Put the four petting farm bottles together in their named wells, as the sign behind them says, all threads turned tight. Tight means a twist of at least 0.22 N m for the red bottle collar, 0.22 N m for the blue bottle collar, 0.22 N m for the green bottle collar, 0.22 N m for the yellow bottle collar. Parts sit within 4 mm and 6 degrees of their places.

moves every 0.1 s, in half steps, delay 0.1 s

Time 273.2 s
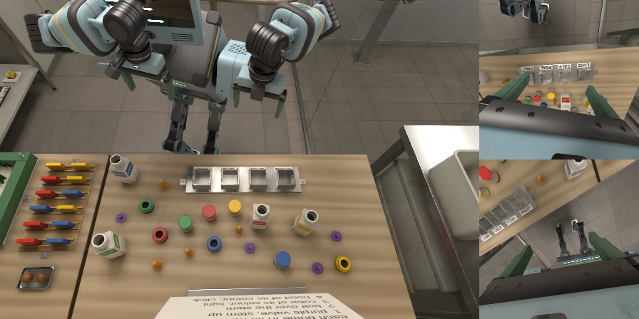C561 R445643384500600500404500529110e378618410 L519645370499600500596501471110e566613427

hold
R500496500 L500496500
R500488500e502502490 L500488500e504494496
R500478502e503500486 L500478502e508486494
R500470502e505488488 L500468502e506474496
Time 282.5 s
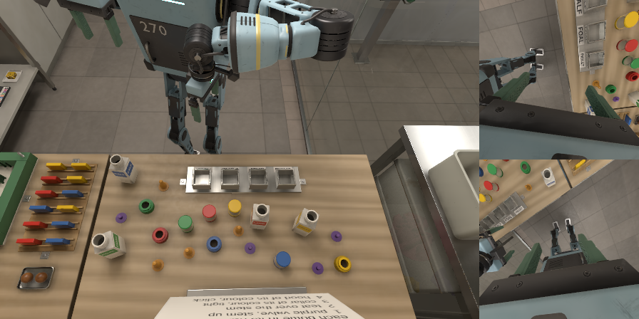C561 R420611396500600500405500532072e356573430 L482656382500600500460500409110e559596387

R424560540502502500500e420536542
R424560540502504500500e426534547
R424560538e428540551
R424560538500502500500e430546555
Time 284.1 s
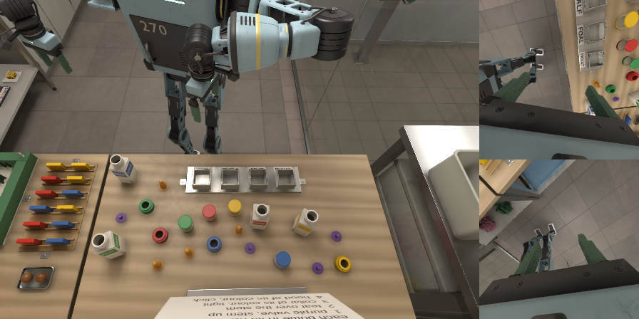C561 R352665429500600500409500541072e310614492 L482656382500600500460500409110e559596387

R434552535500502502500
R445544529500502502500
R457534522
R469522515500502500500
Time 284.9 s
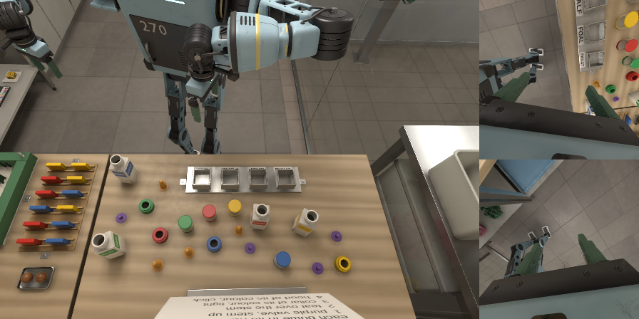C561 R335678438500600500410501543072e313619513 L482656382500600500460500409110e559596387

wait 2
B502502502
B505507504
B508512507
B511516510
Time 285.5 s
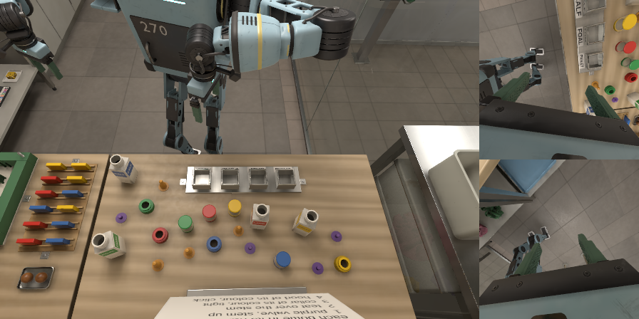C561 R336678436501600499410501543072e313619511 L484656381501600500460500408110e560595387

B513520513
B516524515
B519527518
B521530520
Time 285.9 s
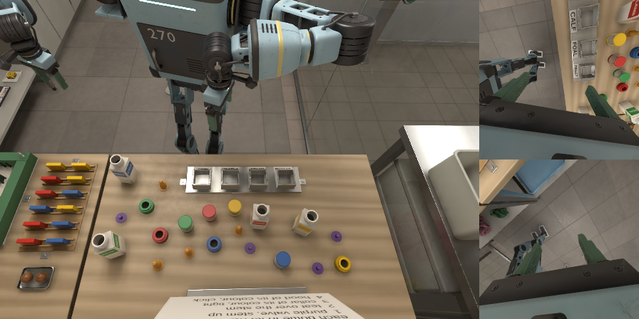C561 R346678422501600499408501539072e319619498 L495656374500600500464500407110e570595383

B522533521
B523536522
B524537523
R502500500 B525537524
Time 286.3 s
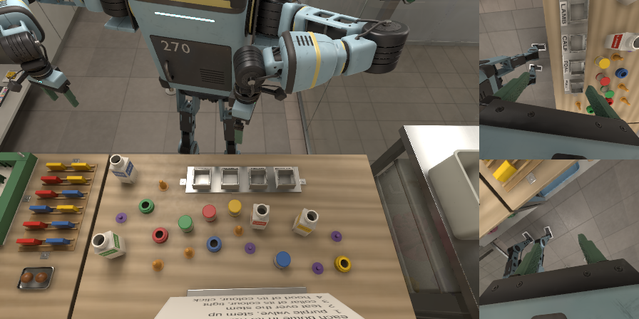C561 R361678401500600500405501533072e329619475 L514656363500600500470500404110e587595377

B525537524
B525537524
B524536523
B523534522
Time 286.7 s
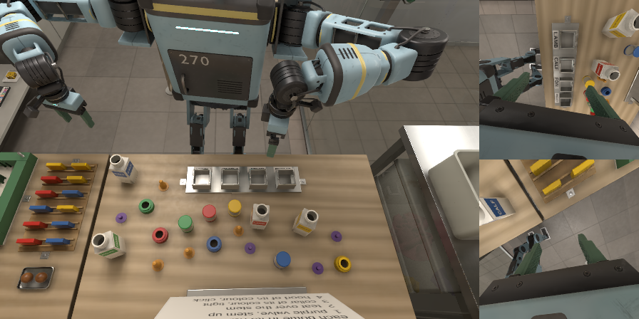C561 R380678379500600500403501525072e342619451 L535656352500600500478500403110e607596372

B521532521
B520530519
B518526517
B516523515
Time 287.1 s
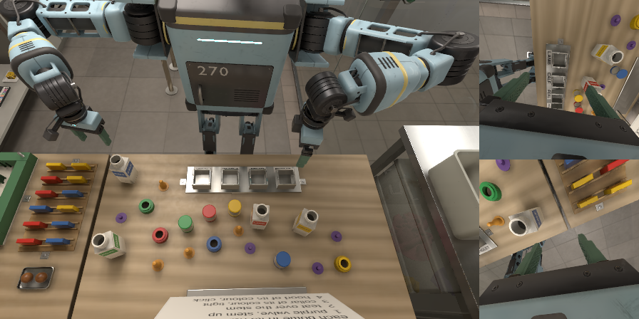C561 R397678362500600500402500519072e355619430 L553656345500600500484500401110e624596369

B513519512
B510514509
B507510506
B504506504
